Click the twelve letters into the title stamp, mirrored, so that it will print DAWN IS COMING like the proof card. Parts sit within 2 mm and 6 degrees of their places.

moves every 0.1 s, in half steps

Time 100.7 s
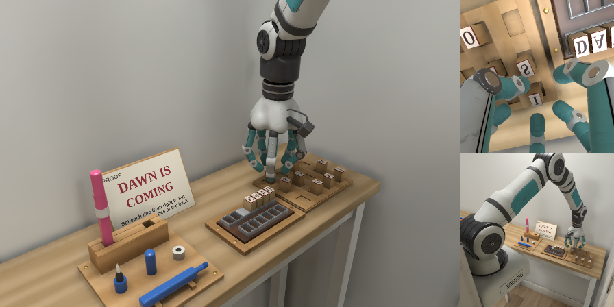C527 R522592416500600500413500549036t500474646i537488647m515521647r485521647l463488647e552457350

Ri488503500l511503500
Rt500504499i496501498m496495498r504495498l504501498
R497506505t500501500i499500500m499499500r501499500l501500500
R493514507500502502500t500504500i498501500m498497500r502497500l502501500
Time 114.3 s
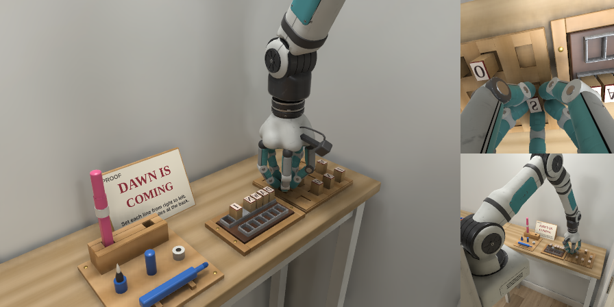C527 R527597409504600505408502539017t500483648i515495647m509513647r490515648l484494648e551454349

Rt500507496i491503495m495493495r506491495l507503496
Rt500517490i479507485m487482485r514480484l519507486
Rt500520487i476507482m486480482r517476480l523508482
R502496498t500515491i483505488m489486488r513480485l518506487
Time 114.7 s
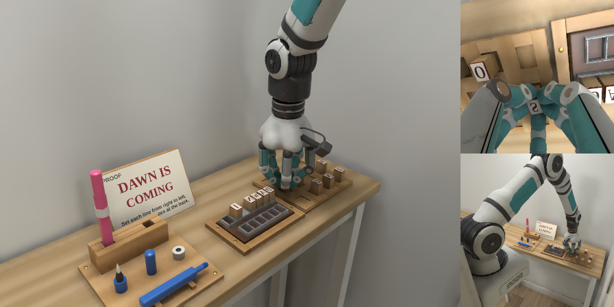C527 R528597409504600505408502540012t500485646i511497645m507509645r492514646l486496646e551454349

R504488497i485504490m490488490r512481486l517505488
R502478500t500515491i484505489m489487489r512479485l519505488
R502466498t500516491i483505489r512478484l519506487
R499454496500502500500
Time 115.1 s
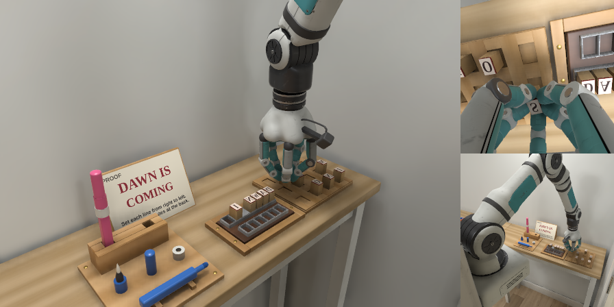C527 R528592408504600505408502540012t500485646i511497645m507509645r492514646l485495646e552451347

R485454482500504500500t500516490
R462470459500506500500i484505489
R441486442500506500500
R432494433500506500500
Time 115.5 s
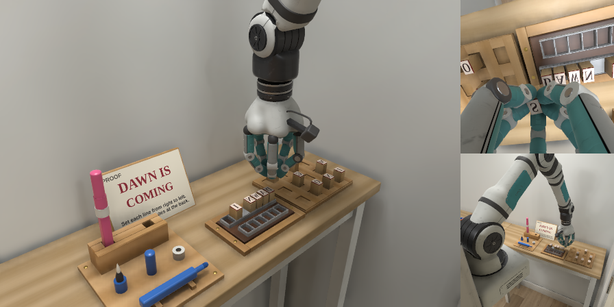C527 R518586399505600505410502544012t500485646i511497645m507509645r492514646l485495646e549445341

R429498429500506500500
R431498429500506500500m488487489r513477483l520506487
R438498436500504500500
R450500447500504500500
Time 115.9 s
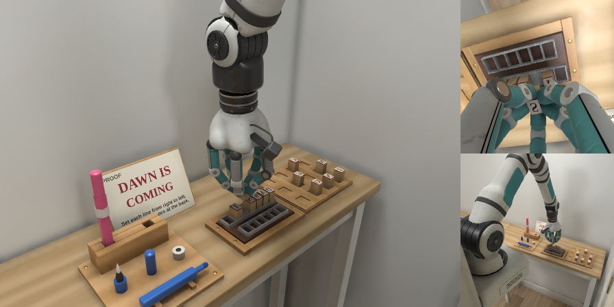C527 R503586385506600506412502547012t500485646i511497645m507509645r492514646l485495646e540443333

R462504461498504500500
R476508473498504502500
R488508486
Rt500517490i484505490m488488490
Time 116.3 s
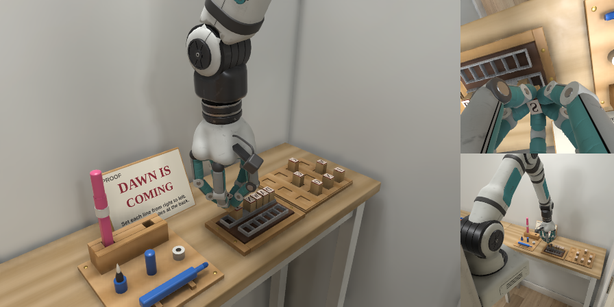C527 R498588380505600505413502549012t500485646i511497645m507509645r491514646l485495646e536444331

R502498498r512476482
hold
hold
Ri507498500m501500500l493498500
